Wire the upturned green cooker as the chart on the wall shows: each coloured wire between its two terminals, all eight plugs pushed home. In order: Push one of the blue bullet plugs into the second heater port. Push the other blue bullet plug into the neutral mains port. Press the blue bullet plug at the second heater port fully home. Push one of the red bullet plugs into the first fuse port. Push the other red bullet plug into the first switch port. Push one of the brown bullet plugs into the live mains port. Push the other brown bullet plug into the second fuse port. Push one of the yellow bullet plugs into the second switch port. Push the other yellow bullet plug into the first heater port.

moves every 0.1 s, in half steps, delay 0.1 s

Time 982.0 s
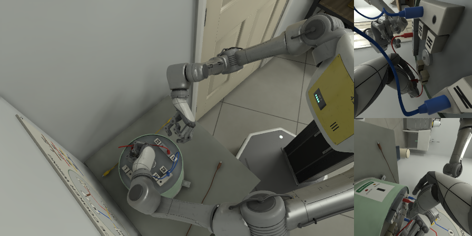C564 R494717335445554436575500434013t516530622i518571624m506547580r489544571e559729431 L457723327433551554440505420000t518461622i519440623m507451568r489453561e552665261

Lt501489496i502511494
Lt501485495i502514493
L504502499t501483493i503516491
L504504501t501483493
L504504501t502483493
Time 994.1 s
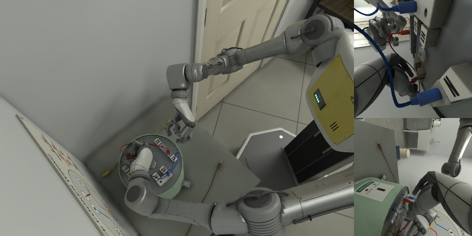C564 R494718335445554436576499434013t516530622i518571624m506547580r489544571e559729431 L455724326433551553440504420011t517469622i518429624m506453580r489456571e552668263

L510496491
L507496492
hold
L505498498
hold
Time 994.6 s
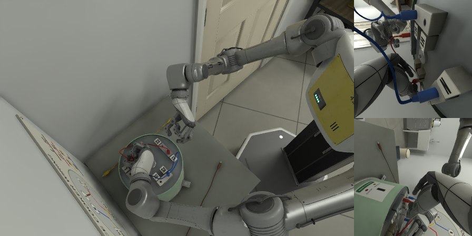C564 R494718335445554436575499434013t516530622i518571624m506547580r489544571e559729431 L456724324433551553440504420011t516469622i518429624m506453580r489456571e552667261

hold
L504496499497496497500t500502500i500498500
L504496501495492490500t499506500i499495500
L501494503493486485500t499509500i499492500
L499494502490482481500t498510500i498490500
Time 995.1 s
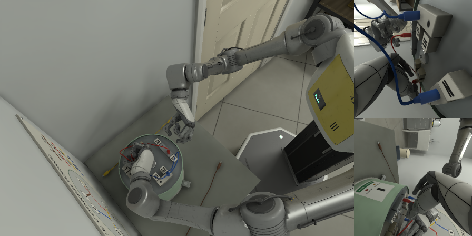C564 R494718335445554436576499434013t516530622i518571624m506547580r489544571e559729431 L455724324433557548445506417019t516474622i517424624m506453580r489456571e552663261

L499494502487480478500t499508500i499493500
L501492503487480478500
L501494503489482479500
L499494502489482477500
L499494502487480478500e490488533
